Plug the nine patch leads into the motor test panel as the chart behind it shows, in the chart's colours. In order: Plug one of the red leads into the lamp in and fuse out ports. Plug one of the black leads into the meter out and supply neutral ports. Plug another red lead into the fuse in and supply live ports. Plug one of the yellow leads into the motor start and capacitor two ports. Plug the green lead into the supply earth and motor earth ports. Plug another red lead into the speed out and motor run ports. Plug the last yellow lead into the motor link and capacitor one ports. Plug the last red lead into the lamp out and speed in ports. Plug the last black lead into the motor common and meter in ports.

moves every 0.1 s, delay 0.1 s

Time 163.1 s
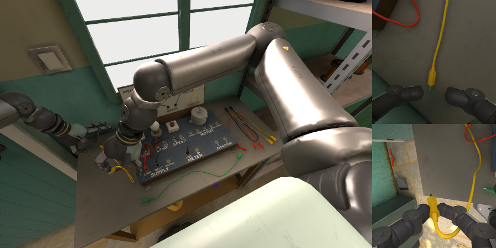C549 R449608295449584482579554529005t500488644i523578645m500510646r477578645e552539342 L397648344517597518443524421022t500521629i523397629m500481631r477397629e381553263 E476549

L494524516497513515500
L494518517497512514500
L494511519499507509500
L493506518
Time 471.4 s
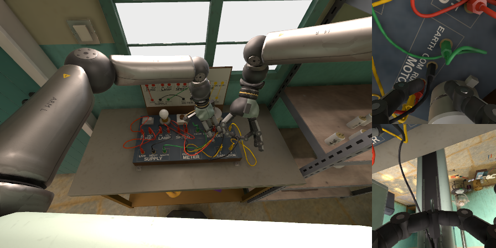C553 R548615315480574436595500470005t500487627i523578645m500510630r477582644e601523303 L528642355520598504456505589024t500521645i523397629m500480647r477398629e449552322 E502553

L481454494507509499500
L474456487509511499500
L470462480510511499500
Rt500514493m500474479 L470466471510511499500
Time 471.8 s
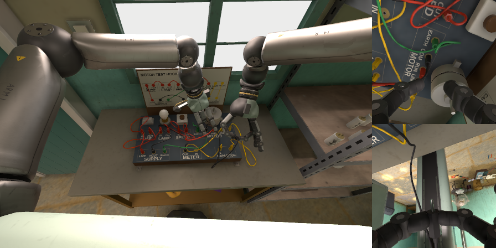C553 R548615315480574436595500470005t500487627i523578645m500510630r477582644e601523304 L518622351523596514470493595023t500521645i523399630m500480647r477398629e432537320 E502553

L474470464510511499500
L489473458510511500500i500497497e479481490
L505474455510511501500i500496495e499478494
R500499498501500500500 L521477454509512501500i500494494e519478498
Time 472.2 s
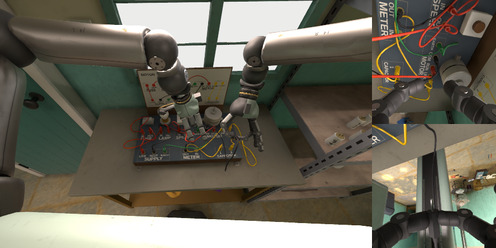C553 R548615315480574436595500470005t500487628i523578645m500510630r477582644e602523303 L513611337526593525482479596023t500521645i523407637m500481647r477398629e422531316 E502553

L529480456508512502500i500484486
L533481456508512502500i500476480
L535482456508512502500i500468474e549466492
L534484457507512503500i500461469e551464487
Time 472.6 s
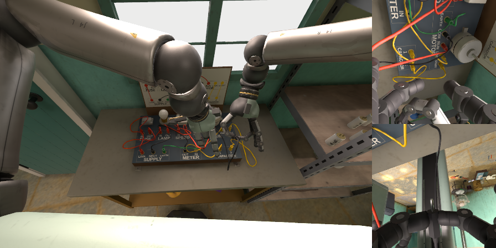C554 R548615314480574436595500470005t500487628i523578645m500510630r477582644e601523302 L525604322530587538496461592023t500521645i523428649m500481647r477398629e434521314 E502553

L534484457506512504500i500456464
L533487459505511505500i500450459e546480485
L530490462504511505500i500447457e540476479
L525494467502510505500i500446457e531482481
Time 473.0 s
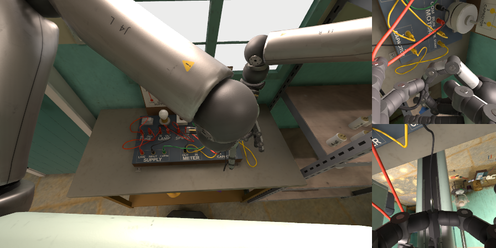C554 R547615313480574436595500470005t500487628i523578645m500510630r477582644e602523300 L540600311533579551513443581023t500521645i523435652m500481647r477398629e459508306 E502553

L519497473501508504500i500446456
L511497477496504503500i500447456
L505495479i500449456
hold
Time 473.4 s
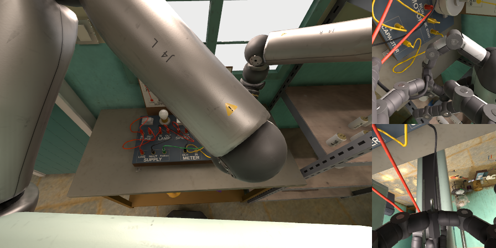C554 R547615313480574436595500470005t500487628i523578645m500510630r477582644e602523301 L546601309536573558525433570023t500521645i523428649m500481647r477398629e473503299 E502553

Li500451456
Li500451456
Li500451456
R499498495 Li500451455
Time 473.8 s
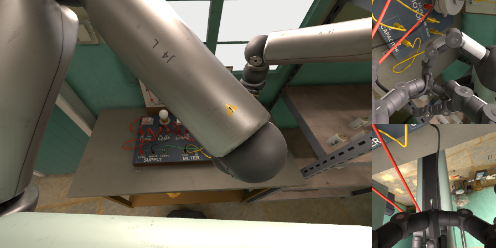C554 R548615313480574436595500470005t500487628i523578645m500510630r477582644e602523300 L546601309537573558525433570023t500521645i523426648m500481647r477398629e474503299 E502553

L501494480i500451455
hold
Li500452455
Li500452454
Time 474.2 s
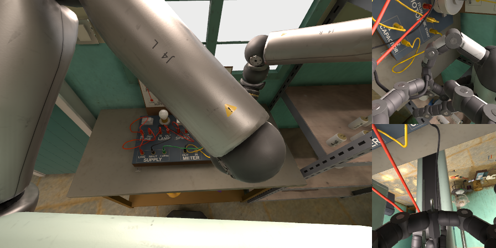C554 R548615313480574436595500470005t500487628i523578645m500510630r477582644e602523300 L546601309537573558525432569023t500521645i523424647m500481647r477398629e474503299 E502553

Li500451453
L496494480i500451452
L483494483i500450451
L469494487i500451450
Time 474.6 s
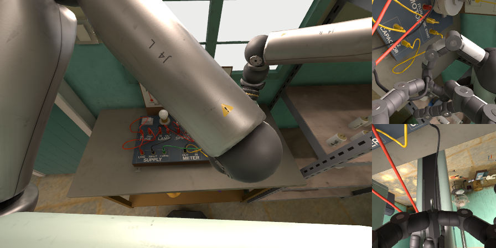C554 R547615313480574436595500470005t500487628i523578645m500510630r477582644e602523300 L544601309537573558525432569023t500521645i523423646m500481647r477398629e473503299 E502553

L461497491i500451450
L458499497i500450447
L461502504i500451448e439509514
L466503511i500452448
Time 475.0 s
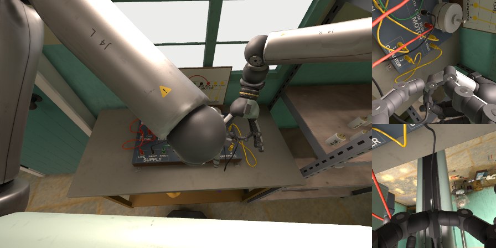C554 R547615313480574436595500470005t500487628i523578645m500510630r477582644e602523301 L530602314538572557523432570023t500521645i523419644m500481647r477398629e457504305 E502553

L474504517i500455448
L481504517i500459452
L489502506i500463452
L494500496i500468455
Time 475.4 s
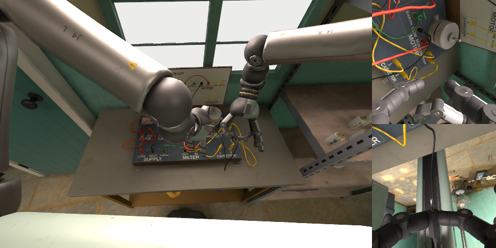C553 R548614314480574436595500470005t500487628i523578645m500510630r477582644e602523302 L522604325537574556522434572023t500521645i523402633m500481647r477398629e439510310 E502553

Rt500514493m500474478
hold
hold
hold
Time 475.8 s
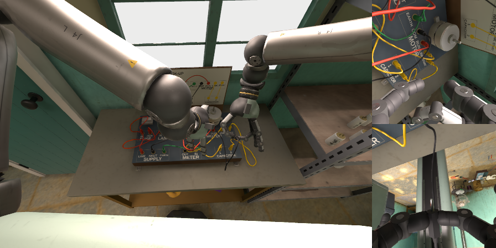C553 R547615314480574436595500470005t500487628i523578645m500510630r477582644e601523302 L522604326537575556521435573023t500521645i523401632m500481647r477398629e438511310 E502553

L495503502
L496509513
L497513522
L499514528i500483471e487518507
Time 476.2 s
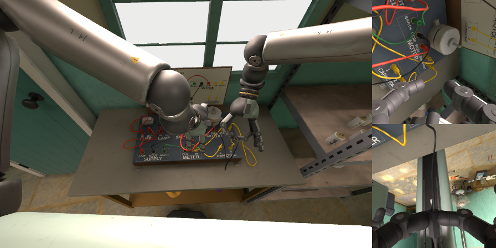C553 R548614314480574436595500470005t500487628i523578645m500510630r477582644e602523303 L521607331536576554522437574023t500521645i523388619m500481647r477398629e436514313 E502553

L501511531i500485474e491514505
L503505530498500501500i500493490
L503496523i500504505
L503485516i500507508
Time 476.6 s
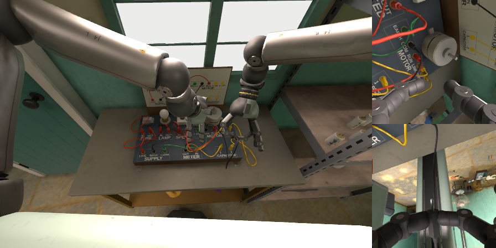C553 R548615315480574436595500470005t500487628i523578645m500510630r477582644e602523303 L522611344534579551524440577023t500521645i523388619m500481647r477398629e432520315 E502553

L502475509i500508509
L501469504i500507508
L500471502
L500476501
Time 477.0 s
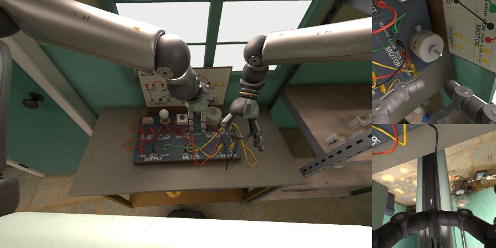C553 R548615315480574436595500470005t500487628i523578645m500510630r477582644e602523304 L523601348534579551524440577023t500521645i523396628m500481647r477398629e430516313 E502553

L500486500
hold
hold
L500499497
L503495489e504494498
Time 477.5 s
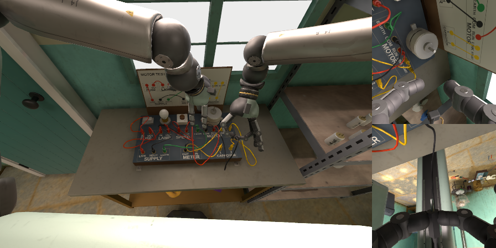C553 R548615315480574436595500470005t500487628i523578645m500510630r477582644e602523304 L523596348534579551524441577023t500521645i523397629m500481647r477398629e429513311 E502553

L507491480e509489496
L510487470e514486495
L513487463e519485494
L516489457e526482492
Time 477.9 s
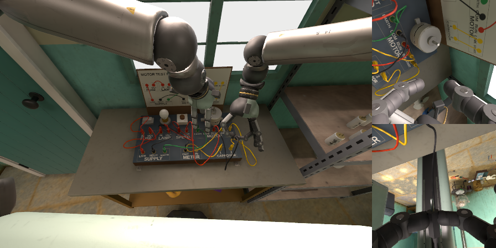C553 R548615315480574436595500470005t500487628i523578645m500510630r477582644e602523303 L527592339534579551524440577023t500521645i523397629m500481647r477398629e436507309 E502553

L518493452
L518500451
L516508454
L515515462
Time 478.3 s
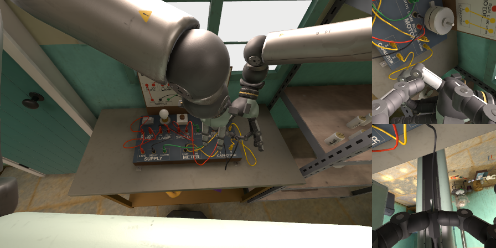C553 R548615315480574436595500470005t500487628i523578645m500510630r477582644e602523304 L534590321534579551523440577023t500521645i523397629m500481647r477398629e447501306 E502553

L514519472
L512520485
L509518496e518508502
L504511499e509505502
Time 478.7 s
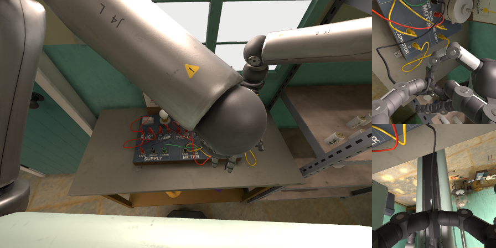C553 R548615315480574436595500470005t500487628i523578645m500510630r477582644e601523304 L540598309534579551524440577023t500521645i523397629m500481647r477398629e463502305 E502553

hold
hold
hold
hold
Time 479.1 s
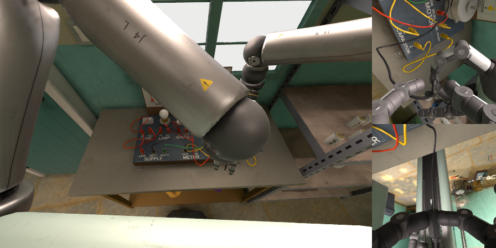C553 R548615315480574436595500470005t500487628i523578645m500510630r477582644e601523304 L541601309534579551524440577023t500521645i523397629m500481647r477398629e466503304 E502553

hold
L501502502502505503500
L503504503503509506500
L504505504503511508500
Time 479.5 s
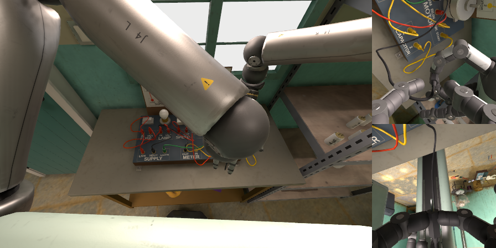C553 R548615315480574436595500470005t500487628i523578645m500510630r477582644e602523304 L542602310534579551529440574023t500521645i523397629m500481647r477398629e466503305 E502553

L505505503503510507500
L508509503502506504500
L510512504501502502500
L509512504
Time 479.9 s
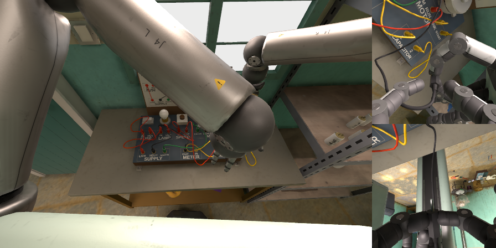C553 R548615315480574436595500470005t500487628i523578645m500510630r477582644e602523304 L545606312533581549542441568023t500521645i523397629m500481647r477398629e468505305 E502553

L506509502
L502504501
hold
hold
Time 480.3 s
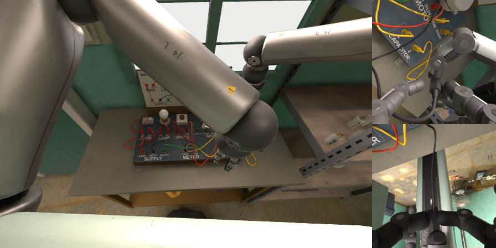C553 R548615315480574436595500470005t500487628i523578645m500510630r477582644e601523304 L548609313532581550543441568023t500521645i523397629m500481647r477398629e471509306 E502553

Lt500499500m500502500
Lt500496500m500505500
Lm500505500
Lt500496500m500505500
Lt500496500m500506500
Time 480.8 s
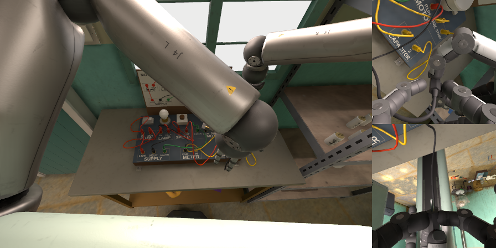C553 R548615315480574436595500470005t500487628i523578645m500510630r477582644e601523304 L548609313533581549543441568017t500518645i523397629m500484647r477398629e471509306 E502553

Lt500496500m500505500
Lt500496500m500506500
Rt500514494m500474477 Lt500495498i500501501m500509496r500501501
Lt500485493i500505504m500524487r500505504
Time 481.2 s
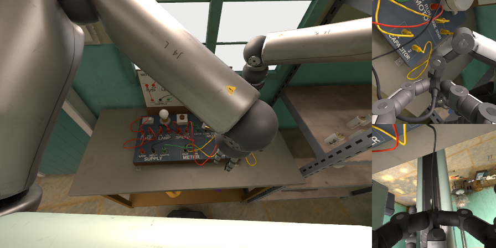C553 R548615315480574436595500470005t500487628i523578645m500510630r477582644e601523304 L548609313533581549543441568010t500516645i523397629m500488648r477398629e471509306 E502553

Lt500476486i500506505m500537475r500506505
Lt500473484i500506505m500539472r500506505
Lt500474485i500506505r500506505
Lt500475486i500506505m500539472r500506505
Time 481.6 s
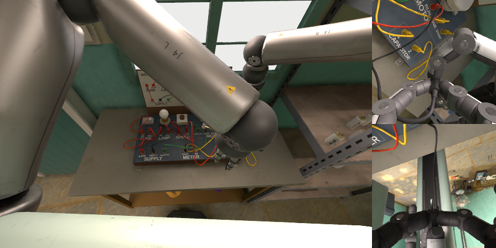C553 R548615315480574436595500470006t500486629i523578645m500510630r477582644e601523304 L548609313532581549543441568005t500513643i523403634m500490646r477403634e471509306 E502553

Li500507505r500507505
Rt500515492 Li500507504r500507504
hold
Li500506503r500505503
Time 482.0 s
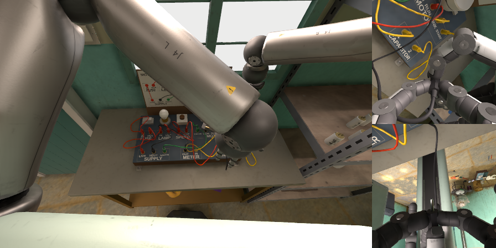C553 R548615315480574436595500470006t500486629i523578645m500510630r477582644e602523304 L548609313532581549543441569005t500513643i523412640m500490646r477412640e471509306 E502553

L499498498i500507504r500507504
L499497498
Li500506503
hold
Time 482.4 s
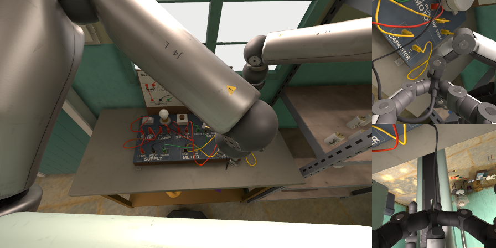C553 R548615315480574436595500470006t500486629i523578645m500510629r477582644e602523304 L548609313532581549543441569005t500513643i523419644m500490646r477418644e471509306 E502553

hold
Rt500508496m500485490
Rt500500501m500499500
Rt500499500m500499500
Rm500500499
Rt500499499m500499499
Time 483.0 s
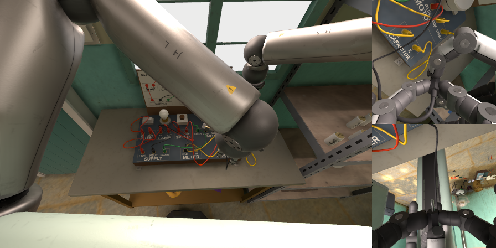C553 R548615315480574436595500470009t500485629i523578645m500512630r477582644e602523304 L548609313532581549543441569005t500513643i523421645m500490646r477419644e471509306 E502553

Rt500499499m500500499
Rt500495500i500502499m500504499r500501499
Rt500492500i500512493m500508500r500510493
Ri500517491m500509500r500515490
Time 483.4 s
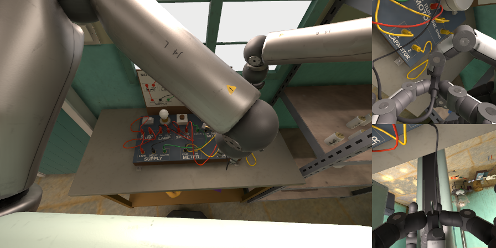C553 R548615315480574436595500470014t500482629i523579644m500514629r477583643e602523304 L548609313533581549543441568005t500513643i523421645m500490646r477419644e471509306 E502553

Rt500498500i500516490m500505501
Ri500513491m500501501r500511492
Ri500505496r500507494
Rt500501500i500508493
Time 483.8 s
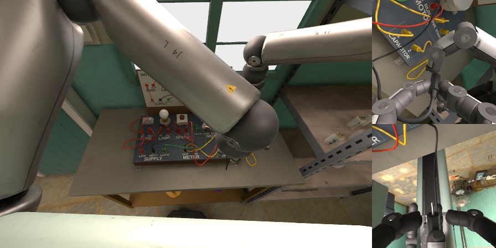C553 R548615315480574436595500470024t500478629i523597634m500520630r477598633e601523304 L548609313533581550543441568005t500513643i523421645m500490646r477419644e471508306 E502553

Ri500504496m500499500r500503497
Ri500503497
Ri500503497
Ri500503498
R502499504
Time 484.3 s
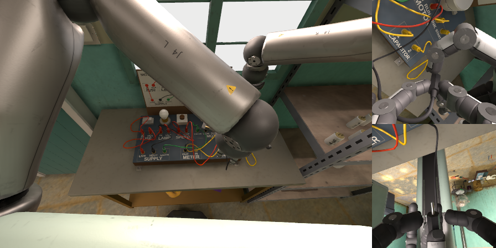C553 R548615315480574436595500470022t500479629i523599632m500519630r477602629e601523304 L548609313533581550543441568005t500513643i523421645m500490646r477419644e471509306 E502553

R507498513i500503497
R516498516 L495495498
R527499512 L488488498
R534499503 L480483501497499499500
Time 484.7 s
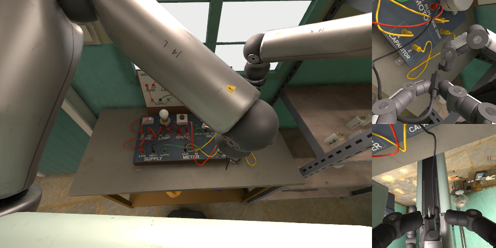C553 R553615320480574436595500470022t500479629i523602629m500519630r477602629e598521304 L547607313533581549543441568005t500513643i523421645m500490646r477419644e469507306 E502553

R535499492 L472481508491496499500
R529500486 L465485515486493499500
R522500486 L459494522485492499500e435509510
R513500490 L458507524485493499500e442516508
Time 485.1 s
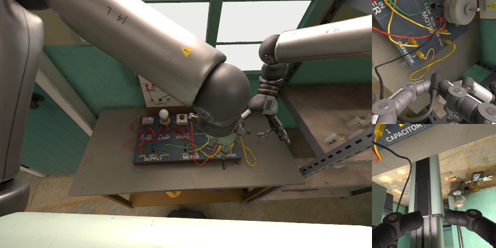C553 R566615318479574437595501470022t500479629i523603629m500519630r477602629e603520301 L536601317531586541538449577005t500513643i523421645m500490646r477419644e452506309 E502553

R506499495 L460521523484492500500
L468532518485492501500
L478542512486492501500
L486547508486491502500
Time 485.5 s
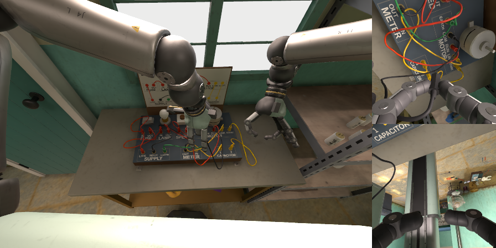C553 R570615316480575436595500470022t500479629i523603629m500519630r477602629e607519299 L520609326527593524528468591005t500513643i523421645m500490646r477419644e432515313 E502553

L491549505485491503500
L495545503486491503500e509533512
L497540502486491503500e512526509
L499531501490493502500e510523507
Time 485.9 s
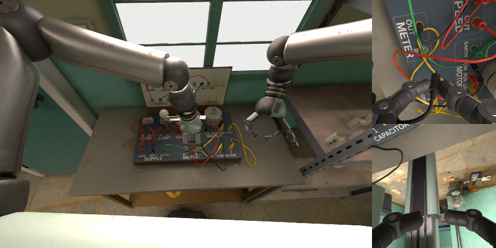C553 R570615316480574436595500470022t500479629i523603629m500519630r477602629e607519299 L515631329521597506516490598005t500513643i523421645m500490646r477419644e432531318 E502553

L499526500495496501500e507520505
L499516498t500476487i500501500m500540471r500502500
L499507498t500475486m500539472
hold
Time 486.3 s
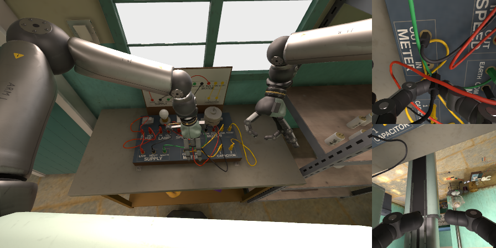C553 R570615316480574436595500470022t500479629i523603629m500519630r477602629e606519299 L515642329519598498509500600005t500513643i523422645m500490646r477420644e435538320 E502553

Lr500501501
L499499499
hold
hold
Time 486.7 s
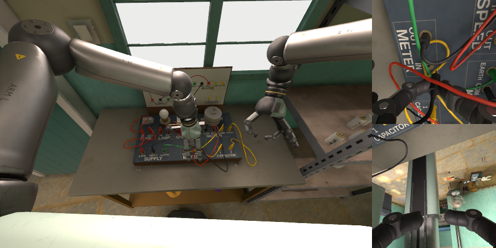C553 R570615316480574436595500470022t500479629i523603629m500519630r477602629e606519299 L515642329519598498509500600005t500513643i523422645m500490646r477422645e435538321 E502553

L499499500
hold
L499500499
hold
hold
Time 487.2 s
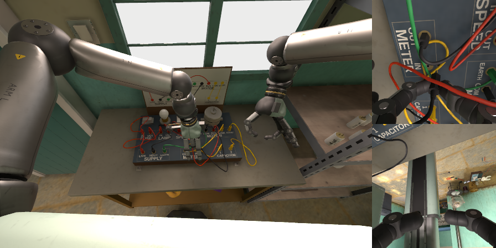C553 R570615316480574436595500470022t500479629i523603629m500519630r477602629e606519299 L515643329519598498509500600005t500513643i523422645m500490646r477422645e435538321 E502553

L499501499498495500500
L498504499497490500500
L498506499496489500500
L498506499496489500500
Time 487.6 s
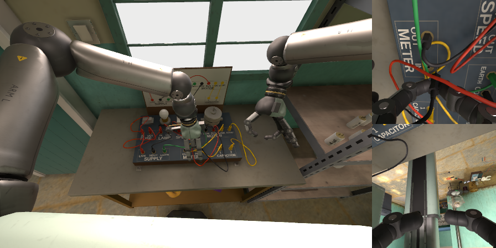C553 R570615316480574436595500470022t500479629i523603629m500519630r477602629e606519299 L515644329519598497502502600005t500513643i523422645m500490646r477422645e434540321 E502553

L498505500496489500500
L498504499497491500500
L499502494
L500500490500498500500
